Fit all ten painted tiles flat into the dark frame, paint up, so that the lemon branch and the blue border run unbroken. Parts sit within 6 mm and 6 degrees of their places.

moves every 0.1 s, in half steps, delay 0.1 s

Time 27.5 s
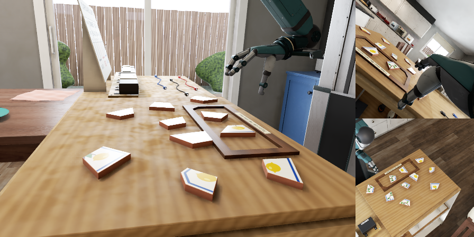C517 R556524433456588483415453478096t515488623i521606624m504606625e543428433

hold
Rm500498500
Ri498500500m500481499
Ri496500500m500456485
Ri495500500m501444462
Rm502458456
Ri498500500m502481468
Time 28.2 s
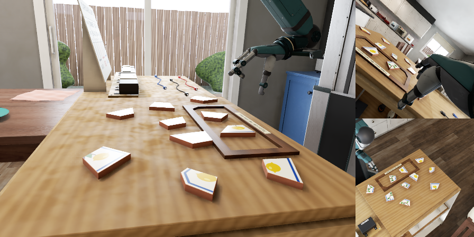C517 R556524433456588483415453479073t515488623i517605624m505548592e543428433

hold
Rm501498493
Rt500501500i499499500m500500495
R500494500t500511501i499489501
R501486498503498499500t500514501
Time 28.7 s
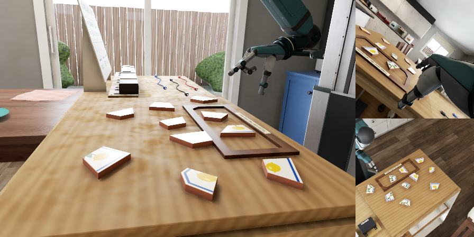C517 R556524433456588483414453479067t515491624i515602625m506544575e543428433

R498476495508494497500t500513501i500489501
R492466493513490494500t500506501m500500499
R483466484522484498500t500504500i500495500m500499500
R471470475529476503500t500504500i500496500m500500499
R460484465536468508500t500502500i500498500m500500501
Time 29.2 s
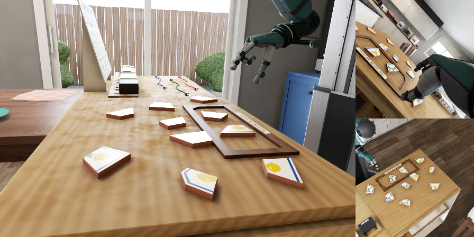C517 R552516430458591492418459461046t515504625i515589625m506543574e542412429

R451500455542464513500t500503500i500496500m500500499
R449518449546460514500t499500500i501500500m500500501
R452532446547458512500i500501500
R454540443548456510500t500499500i500502500
R457544440548456510500
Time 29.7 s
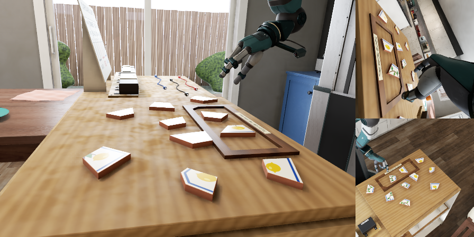C517 R537523416445583513448479417045t515506625i515588625m506543575e547402419

R463542442542458513500
R471538449537464510500
R480528460525472508500
R489516474516482504500
R495508485508492501500
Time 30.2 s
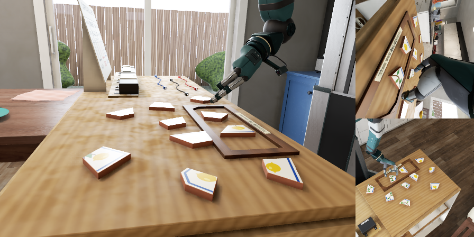C517 R531530406435574518472499404045t515505625i515589625m506544575e550404412

hold
R501500498500500500500
hold
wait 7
R500510500t500503500i500495500
R499522502
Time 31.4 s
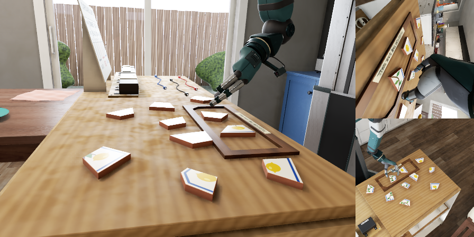C517 R531531405435574518473500404045t515506625i515588625m506544575e551404412

R499534502t500503500i500495500
R499540502t500503500i500495500
R499536502t500503500i500495500
R502526501t500503500i500495500
R502512501t500503500i500495500
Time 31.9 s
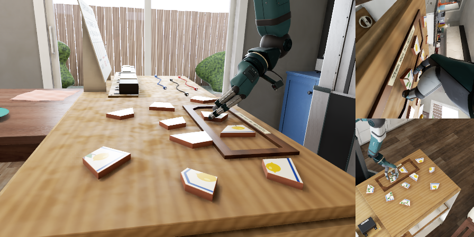C517 R531540405435573518473500404036t515510625i515579625m506544575e550413412

Rt500503500i500495500
R500500500t500504500i500495500
Rt500504500i500495500
Rt500504500i500495500
Rt500502500i500497500m500500499
Rt500505499i500495499m500500497
hold
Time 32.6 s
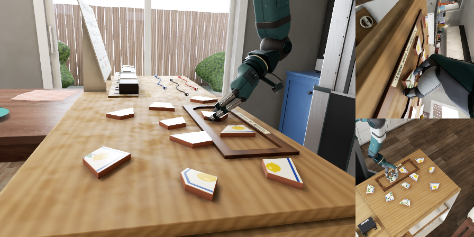C517 R531541405435573518473500404030t515514625i515574626m506543574e550414412

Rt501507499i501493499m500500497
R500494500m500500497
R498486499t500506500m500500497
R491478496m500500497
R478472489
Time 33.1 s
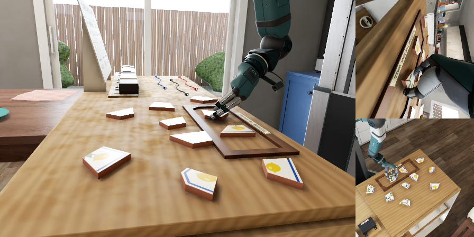C517 R530539405435573518473500404029t515514624i516573626m506544569e550411412

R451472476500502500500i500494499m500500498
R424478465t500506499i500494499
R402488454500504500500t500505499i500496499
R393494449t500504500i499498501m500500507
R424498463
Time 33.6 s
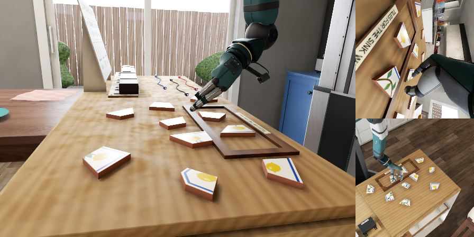C517 R512534396435573520471500404017t515522624i516565624m506544567e549404414

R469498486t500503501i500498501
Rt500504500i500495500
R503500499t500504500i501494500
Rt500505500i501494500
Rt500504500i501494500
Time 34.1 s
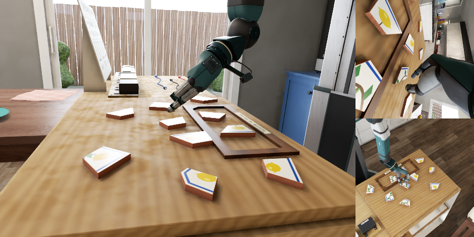C517 R505533393435573520471500404010t515527624i516561626m506544574e549404414

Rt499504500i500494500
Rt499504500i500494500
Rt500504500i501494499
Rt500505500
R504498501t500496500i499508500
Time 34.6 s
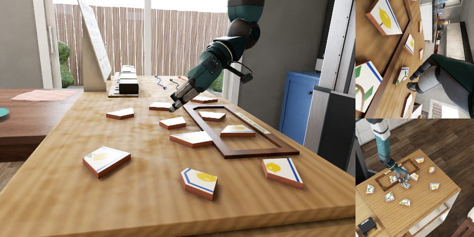C517 R505534393435573520471500404000t515533624i517552625m506544574e549404414

R514496508501498503500t500482500i498526500
R532494517502496505500t500471500i498535500
R559494530503494510500i499528500
R579498538501492513500
R586510543502490516500
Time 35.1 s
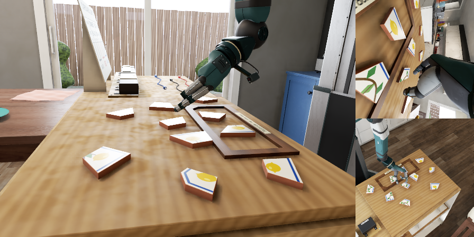C517 R514532397431570518474500403041t515508625i515586626m506544574e550405413

R579518540503492514500
R556518531503494510500
R531514519502496505500
R514508508501498503500
hold
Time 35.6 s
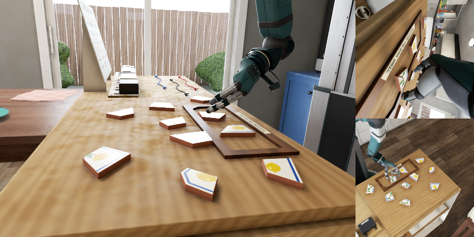C517 R529536405424563515480500402046t515505624i515588626m506544574e551415412

hold
hold
hold
R500510500t500506500i500497500
R500522500
R500526500
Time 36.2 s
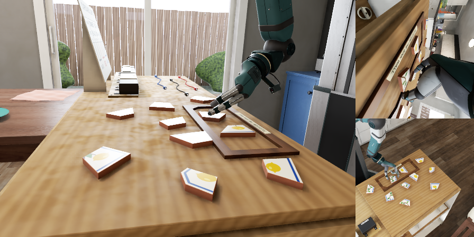C517 R530538405424563515480500402041t515509624i515586626m506544574e551417412

R500522500t500504500i500497500
R500512500t500504500i500497500
R500504500i500497500
Rt500503500i500496500
Rt500503500i500496500
Rt500503500i500496500
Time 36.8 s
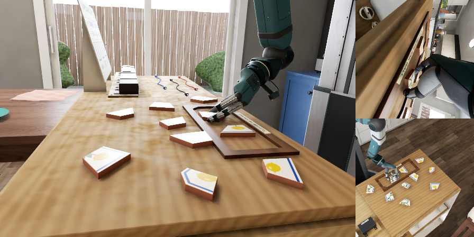C517 R529541405424563515480500402033t515514624i515581626m506544574e551420412

Rt500504500i500495500
Rt500504500i500495500
Rt500499500i500494500
Rt501502499i501496499
Rt501505499i501495499m500500497
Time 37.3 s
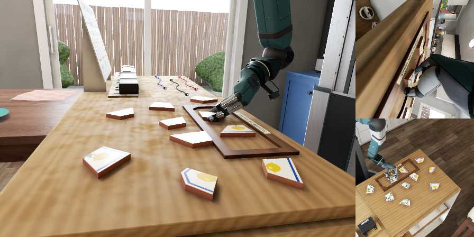C517 R529541405424563515480500402029t515515624i515575626m506544574e551420412

Rt501507499
R500494500t500508500i500495500m500500497
R498488499t500507500m500500497
R493478497i500494499m500500497
R480470490
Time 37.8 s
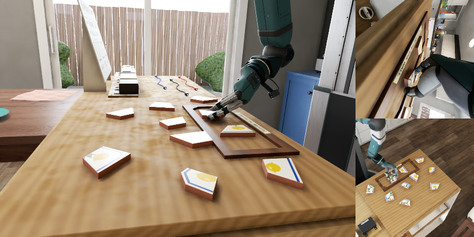C517 R528538404424563515480500402027t515517625i515576626m506544569e551417412

R453472477500502500500t500505499m500500497
R426478464
R404486455500502500500
R395494449500502500500
R392502448500502500500
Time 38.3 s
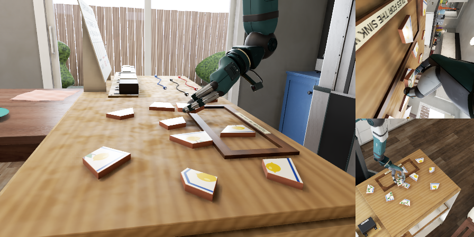C517 R508534395424562517478500402028t515517624i515576625m506544566e550409413

R396508448500502500500
R407514452
R424518459
R454522475
R479524487498500499500
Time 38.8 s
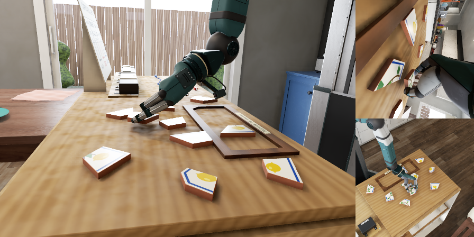C517 R486538384424562518477500403028t515517624i515576625m506544566e549416414

R494520493
R501512496
R503504499500500500500
hold
hold
Rt500504500i501496500
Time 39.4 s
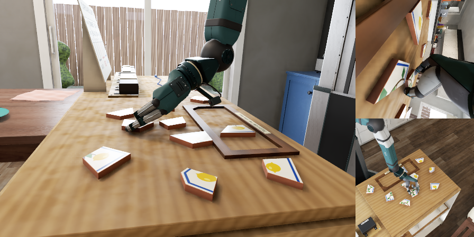C517 R485541383424563518477500403028t515517624i515576625m506544566e549420415

Rt500501500i500499500
Rt500499500i500501500
Rt500497500i500503500
Rt500495500i500505500
Rt500494500i500507500m500500504
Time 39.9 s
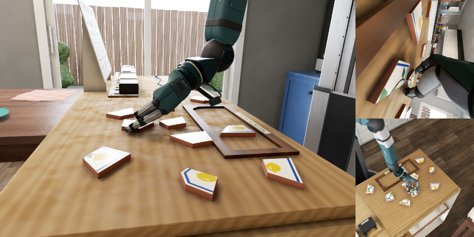C517 R485541383424563518477500403032t515514624i515579625m506544566e550420414

Rt500496500i500505500m500500506
Rm500500506
Rm500500504
hold
hold
Rm500500501
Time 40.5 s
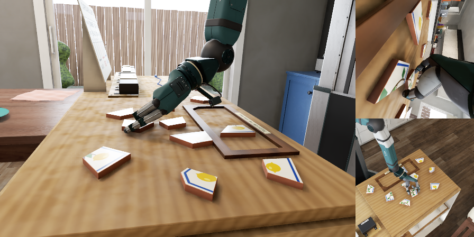C517 R485541383424563518477500403039t515510624i515584625m506543574e549420414

hold
R500498500t500494500i500506500
R501490498t500490500i500511500
R506482496500498500500
R527468487500496500500t500494500
R551460475500492500500
R578466462500486500500
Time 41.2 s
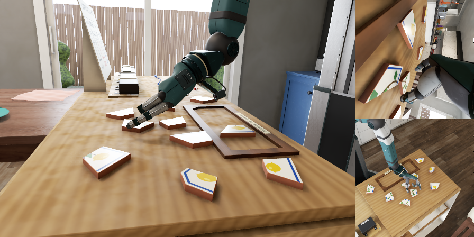C517 R491535380424563515480500402054t515499624i515594625m506543574e551412411

R597480451500480500500
R603500448500480500500
R597516453500480500500
R572520464500484500500
R544516477500490500500
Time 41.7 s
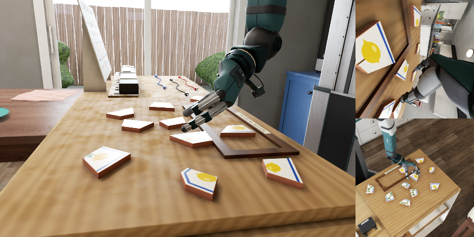C517 R515535368422563502497500400055t515499624i515594625m506543574e559410400

R520508487
hold
R503500499
hold
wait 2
R500510500t500505500i500495500
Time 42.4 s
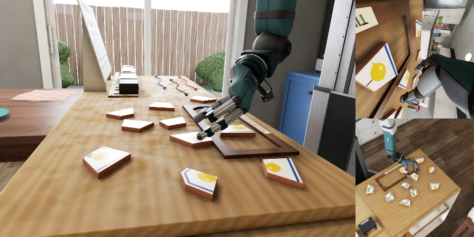C517 R518536366422563501499500400055t515499624i515594625m506543574e561411399

R500520500
R500524500
R500522500t500504500i500496500
R502514501t500505500i500495500
hold
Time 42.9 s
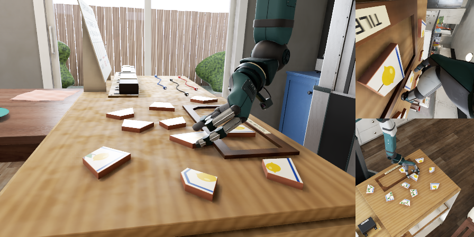C517 R518541366422563501499500400046t515505624i515588625m506543574e561417399

R500500500t500504500i500495500
Rt500504500i500495500
Rt500504500i500495500
Rt500504500i500495500
Rt500499500i500499500
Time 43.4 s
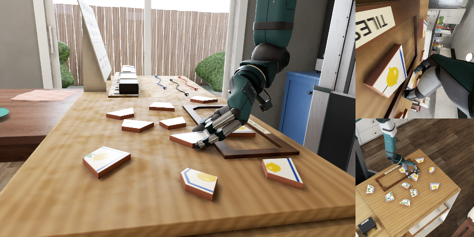C517 R518541366422563501499500400037t515510624i515582626m506543574e561417399

Rt500503500i500496500m500500499
Rt500504500i500495500m500500497
Rt500506500
Rt501506500i501495500m500500497
Rm500500497
Ri501494499m500500497
R496498499499504491500m500500497
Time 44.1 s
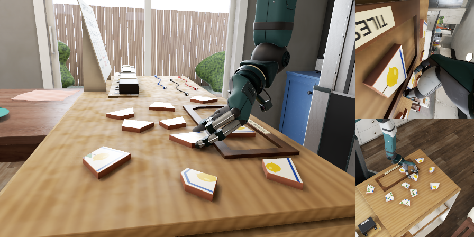C517 R518541366422563501499500400035t515511625i515580626m506544569e561417399

R493498497499510482500
R484496496496520466500
R477494493493530452500t500506500m500501499
R473492491490540449500
R473494493486546449500
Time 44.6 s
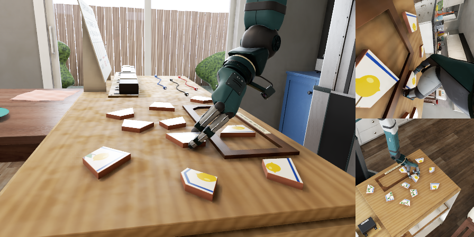C517 R514541365448585511477499403034t514512625i516578625m506544567e559408401

R471496493483550452500t502506499i500495500
R471496493481554456500
R472498495477556461500
R472498495473558465500
R473498498471558471500
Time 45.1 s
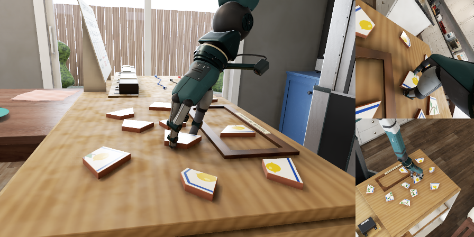C517 R508540363491599507432500427033t516513624i515578625m506545567e556406404

R474500500469558475500
R475502503466558478500
R475500503462558483500
R477500504458556485500
R480502503455554488500
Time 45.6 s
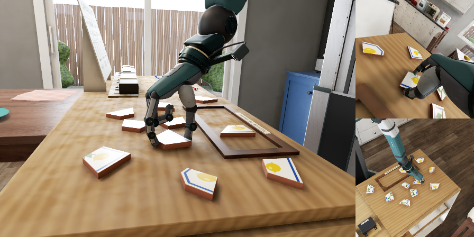C517 R502540362507596474404499472032t516514624i515578625m506545567e553410408

R481500503455548493500
R485496505458540496500
R493484506468528498500t499506500i500494500
R502474512483514500500
R521470528497504501500
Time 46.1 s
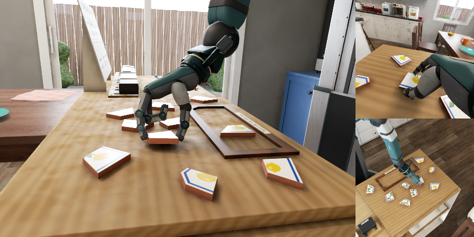C517 R499537363498583444400500504032t515514624i515578626m506545567e552411409

R545474550506500500500
R562478572511498500500
R575486586513496501500
R582494591515496500500
R584500592515496500500
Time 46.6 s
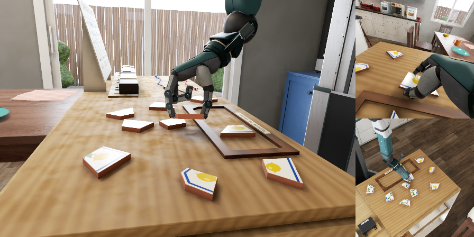C517 R516532383498588452400499502032t515514624i515578626m506545567e550400413

R584504592513496499500
R580508590513498499500
R569512580512498498500
R558516564510500497500
R535514538507500499500
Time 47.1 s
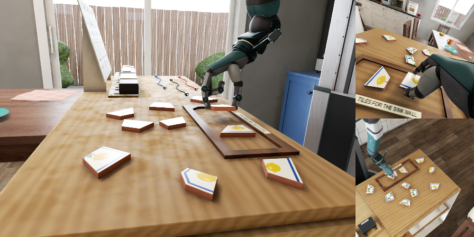C517 R535534405500592462400500500032t515514624i515578626m506545567e546401419

R515512517
R504506506
R501502503
hold
hold
hold
